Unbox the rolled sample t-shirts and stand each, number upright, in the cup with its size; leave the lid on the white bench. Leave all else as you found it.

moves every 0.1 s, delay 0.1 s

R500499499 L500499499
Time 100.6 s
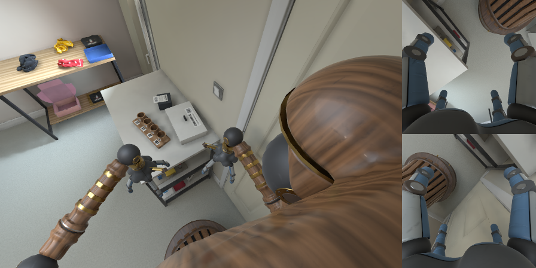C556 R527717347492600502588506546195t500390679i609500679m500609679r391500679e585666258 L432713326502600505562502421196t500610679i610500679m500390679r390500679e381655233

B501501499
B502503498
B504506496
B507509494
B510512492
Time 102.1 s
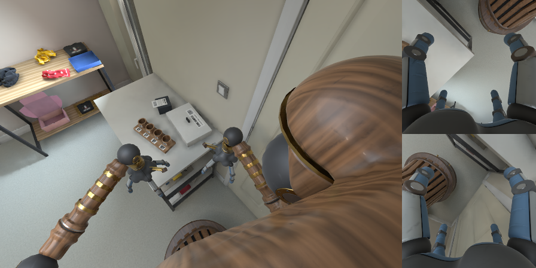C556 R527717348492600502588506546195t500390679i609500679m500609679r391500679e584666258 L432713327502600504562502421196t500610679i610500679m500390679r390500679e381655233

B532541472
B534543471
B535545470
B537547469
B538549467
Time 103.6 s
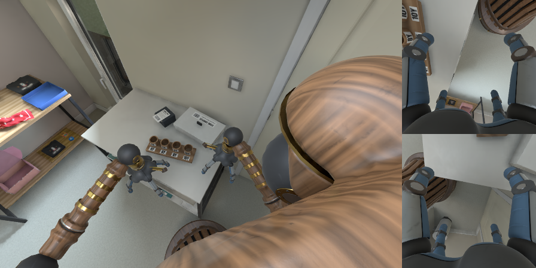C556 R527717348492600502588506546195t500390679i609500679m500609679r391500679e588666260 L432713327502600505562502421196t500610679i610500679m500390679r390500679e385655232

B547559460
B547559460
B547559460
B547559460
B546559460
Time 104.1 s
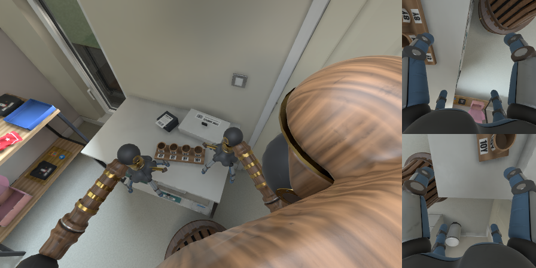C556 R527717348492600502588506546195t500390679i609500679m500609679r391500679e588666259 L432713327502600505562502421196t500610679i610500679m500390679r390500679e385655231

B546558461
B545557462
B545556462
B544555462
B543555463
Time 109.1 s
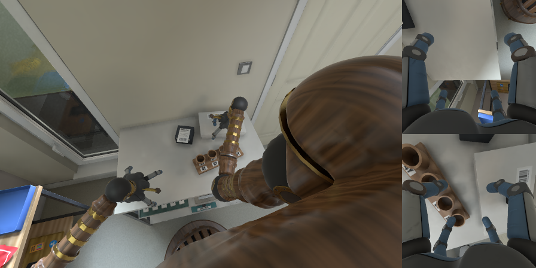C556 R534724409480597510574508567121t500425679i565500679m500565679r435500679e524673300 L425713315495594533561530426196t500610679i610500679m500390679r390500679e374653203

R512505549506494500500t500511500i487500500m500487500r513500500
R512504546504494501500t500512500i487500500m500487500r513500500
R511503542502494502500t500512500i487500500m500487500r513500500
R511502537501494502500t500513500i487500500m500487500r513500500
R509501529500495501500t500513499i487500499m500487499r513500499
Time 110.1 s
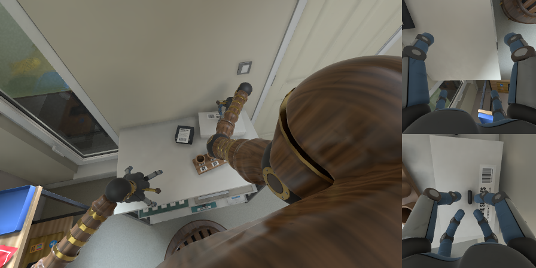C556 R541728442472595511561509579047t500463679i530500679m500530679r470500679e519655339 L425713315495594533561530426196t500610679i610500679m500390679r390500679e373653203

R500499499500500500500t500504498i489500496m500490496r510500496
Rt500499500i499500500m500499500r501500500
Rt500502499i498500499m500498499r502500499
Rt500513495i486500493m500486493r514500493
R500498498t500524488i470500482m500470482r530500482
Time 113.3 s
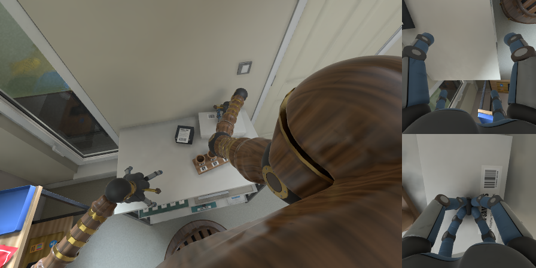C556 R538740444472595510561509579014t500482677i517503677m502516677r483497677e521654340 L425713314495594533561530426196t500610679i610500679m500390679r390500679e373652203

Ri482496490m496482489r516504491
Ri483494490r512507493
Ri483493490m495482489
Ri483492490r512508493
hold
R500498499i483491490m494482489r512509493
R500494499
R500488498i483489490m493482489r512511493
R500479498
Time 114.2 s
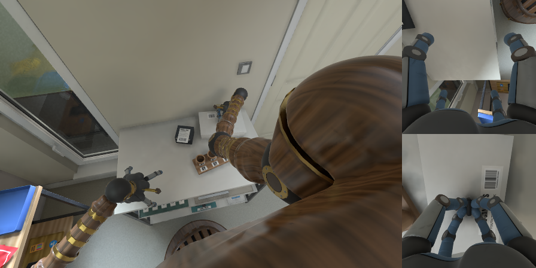C556 R537739444472595510560509579013t500483677i516503677m503515677r486496675e520655340 L425713314495594533561530426196t500610679i610500679m500390679r390500679e373652203

R498472498
R487473494t501513492i484488490r512512493e486500496
R473477489
R460481485t501513492i484486490m492482489r512513493
R453484483
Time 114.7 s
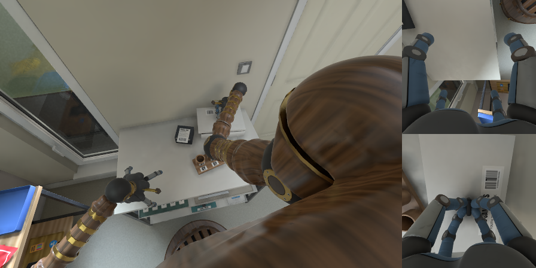C556 R532727442472595511561509579013t500483677i516503677m502515677r485496676e515656336 L425713314494594533561530426196t500610679i610500679m500390679r390500679e373652203

R450488482499500499500t501513492r512514493
R449491481
R449493481
R449494481e483503480
R449496481e483501482
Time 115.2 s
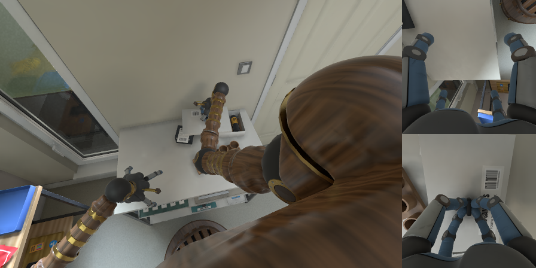C556 R502721432474596511561508579013t500483677i516503677m502515677r485496676e504661320 L425713314495594533561529426196t500610679i610500679m500390679r390500679e374652203

R449496481t501513493m491482489r512514493
R449497481499500500500t501513492m490482489
R449498481
R449499480
R449499480
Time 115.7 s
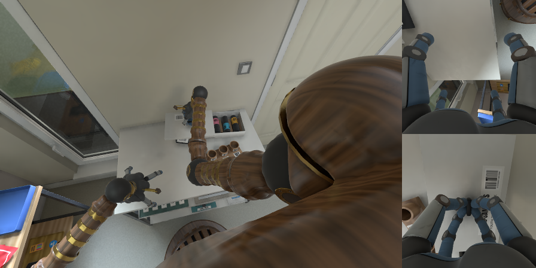C556 R477720423474596510561508579013t500483677i516503677m502515677r485496676e498662312 L425713315495594533561529426196t500610679i610500679m500390679r390500679e374653203

R449499481
R449500481t501513492m490482489e482494491
R450502481499500501500t501513492e481493492
R449504481t501513492m489482489
R450507481t501513492
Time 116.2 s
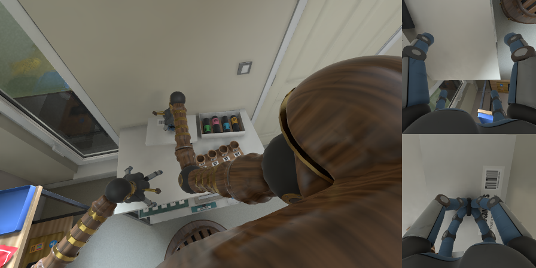C556 R448721413474596509561509579013t500483677i516503677m502516677r485496676e491661305 L425713315495594533561530426196t500610679i610500679m500390679r390500679e374653203

R451509480t501513492
R453514480t502513492
R455519481500500501500t502513492
R460527483t502514492m489482489r513515492
R464534484t502514491
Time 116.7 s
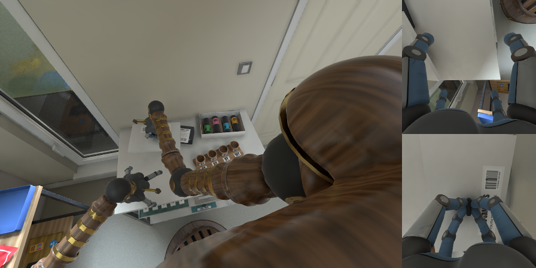C556 R421728402474596509561510578013t500483677i515503677m502516677r485496676e484657301 L425713315495594533561530426196t500610679i610500679m500390679r390500679e374653203

R471538486t502514491m488481488
R479537489500500501500t502514491
R489529494t502514492
R498520498t502514492
R503513500t502514492
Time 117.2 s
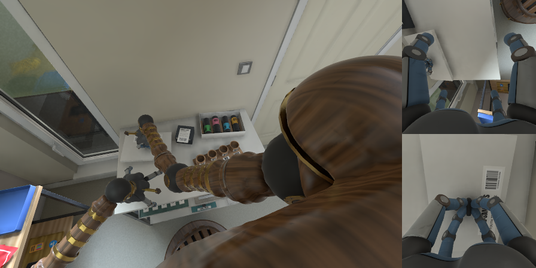C556 R406749396473596508561510578013t500483677i515503677m502516677r485496676e480654305 L425713315495594533561530426196t500610679i610500679m500390679r390500679e374653203

R503507500t502514491m487481488
R502502500500500501500t502514491
Rt502514491
Rt502514491
Rt502514491
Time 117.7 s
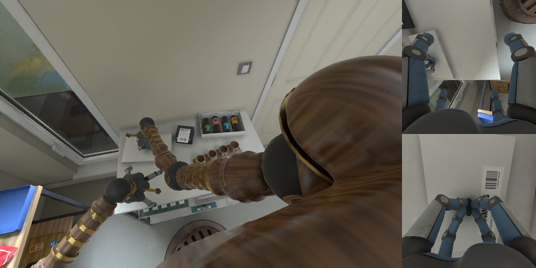C556 R406752396473596508561511578013t500483677i516503677m502516677r485496676e480653306 L425713315495594533561530426196t500610679i610500679m500390679r390500679e374652203

Rt502514491
Rt502514491
R503499500t502514491
R503500501t502514491
Rt502514491
Rt502514491
Rt502514491
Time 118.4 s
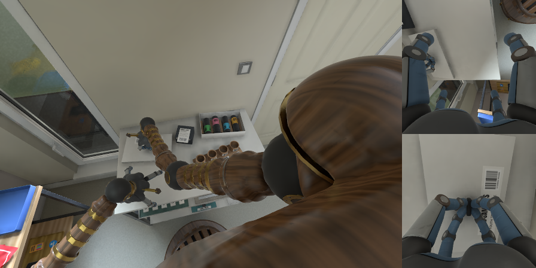C556 R407752396473596508561511578013t500483677i516503677m502516677r485496676e480653306 L425713315495594533561530426196t500610679i610500679m500390679r390500679e374652203

Rt502514491
R502498499t501508496i491493495m496489494r508507496
Rt500501500i499499500m499499500r501501500
R501495500t500499500i501500500m500501500r499500500
R501491500t500499500i501499500m499502500r498501500
R501485499500501500500t500498499i502499499m499502499r498501499e495497497
R502478499499503499500r498501499e493497495
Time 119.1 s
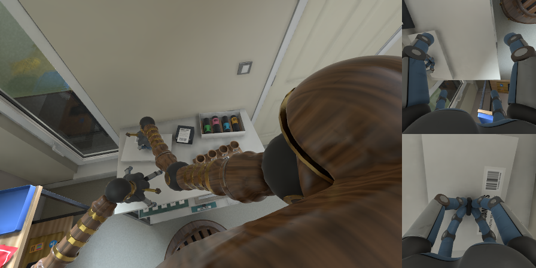C556 R407750396473596508561511578017t500481677i517505677m503518678r483495676e480654305 L425713314495594533561529426196t500610679i610500679m500390679r390500679e374652203

R510475502498505499500t500499499i502499499r498501500e496499496
R528479507497506498500t500499501i503498501m499503501r497502502
R544484512497507498500t500498501i504498501m499504501r496503502
R552489514497508498500t500497502i504498502m499504502r496503502
R555492515497508497500i503498501m499503501r496502501
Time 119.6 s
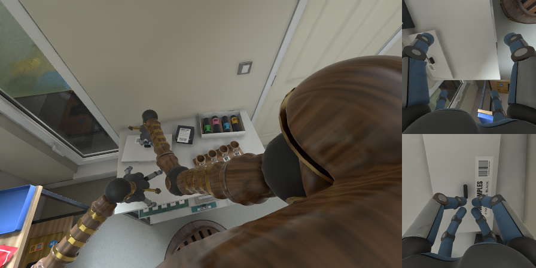C556 R420738400476597507570512571023t500478678i521502677m501521678r479498677e484657301 L425713315495594533561530426196t500610679i610500679m500390679r390500679e374653203

R555495515497508497500t500498501i502498501
R555497515497508498500r498501501
R554497515497508498500m500501500
R554498515497507497500e508501510
R555499515498508497500e507500511
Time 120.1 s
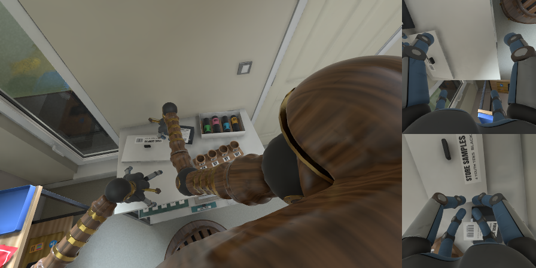C556 R446736407480598506579512560028t500476679i524500678m500524679r476500679e490661303 L425713315495594533561530426196t500610679i610500679m500390679r390500679e374652203

R554499515498508497500
R554500514498508497500
R554500515498508497500
R555501514498508497500
R554501514498508497500
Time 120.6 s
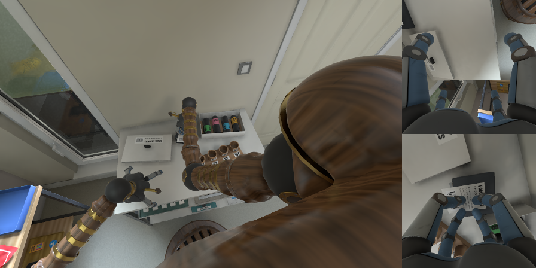C556 R476736416486599504588511547028t500476679i524500678m500524679r475500679e496662309 L425713315495594533561530426196t500610679i610500679m500390679r390500679e374652203

R554501514499508497500
R554501515499508497500
R554502514499508497500
R553501514499508497500e507493524
R553501514499508497500
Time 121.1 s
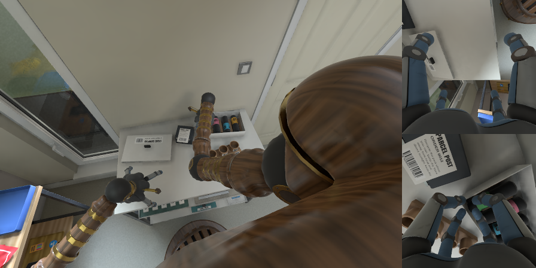C556 R505738424491600503594508533028t500476679i524500678m500524679r475500679e502661318 L425713315495594533561530426196t500610679i610500679m500390679r390500679e374652203

R553501515499508497500
R554501515499508497500
R554501514499508496500
R553501513500508496500
R551501513500507497500
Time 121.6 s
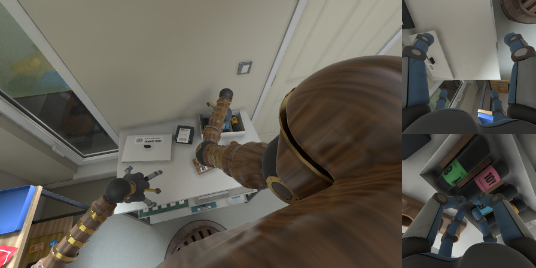C556 R538739433497600500599503516028t500476679i524500678m500524679r475500679e511655335 L425713314495594533561530426196t500610679i610500679m500390679r390500679e373652203

R548501513500506498500
R537500509500504498500
R519499504
hold
hold
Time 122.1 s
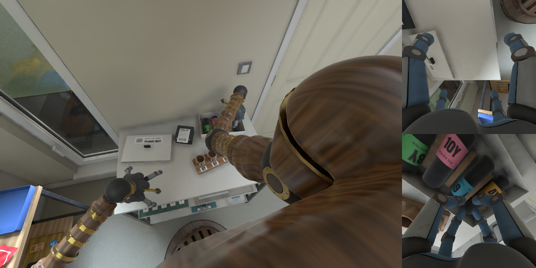C556 R556740438499600500600501509028t500476679i524500678m500524679r475500679e517652343 L424713314495594533561530426196t500610679i610500679m500390679r390500679e373652202

hold
hold
hold
R499499498
R498499498
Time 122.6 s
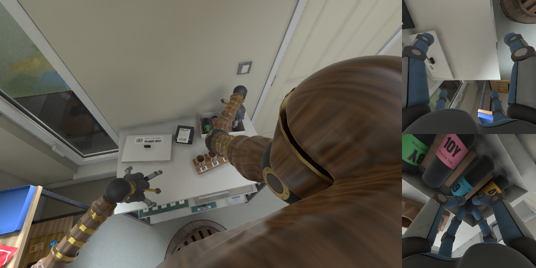C556 R556740438500600500600500509028t500476679i524500678m500524679r475500679e517652342 L425713314495594533561530426196t500610679i610500679m500390679r390500679e373652203

hold
hold
hold
Rt500488498i499500500m500491499r502500500
Rt500487499m500483491
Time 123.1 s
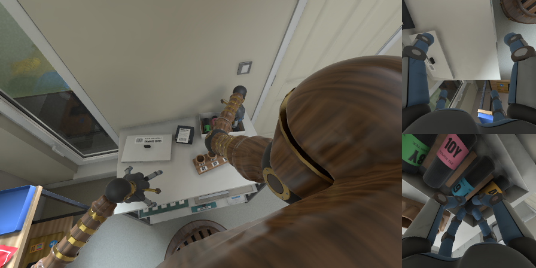C556 R556740438500600500600500509029t500476679i524500678m500524679r475500679e517652342 L425713314495594533561530426196t500610679i610500679m500390679r390500679e373652203

Rt500484500m500483491
Rt500479502m500484490
Rt500478502m500485489
Rt500478500m500485488
Rt500483499m500486487
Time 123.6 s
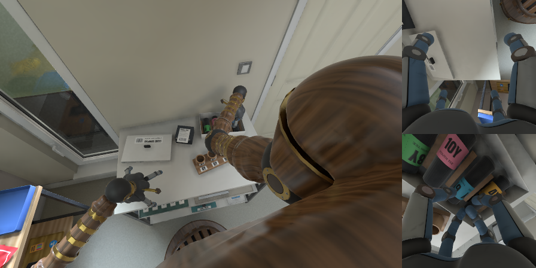C556 R556740438500600500600500509035t500444680i523500678m500499664r477500679e517652342 L425713314495594533561530426196t500610679i610500679m500390679r390500679e373652203

Rm500487487
Rt500495500m500488486
Rm500489486
Rm500490485
Rm500492487
